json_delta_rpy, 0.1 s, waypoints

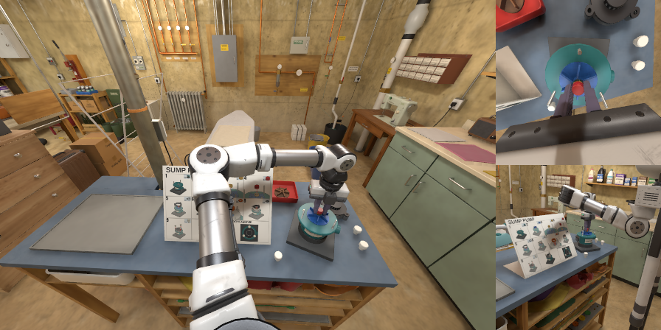R 654 -266 151, 0 0 -100, -18 -98 0, 21. Base. Camera 258 -1 629, 82 -1 -57, -1 -100 0

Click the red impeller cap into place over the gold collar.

{"arm": {"position": {"x": 1.0, "y": 0.0, "z": 0.5}, "rotation": {"roll": 0.0, "pitch": 0.5, "yaw": 0.0}, "grip": 0.34}, "base": {"forward": 0.1, "left": 0.1, "turn_left": 0.0}}
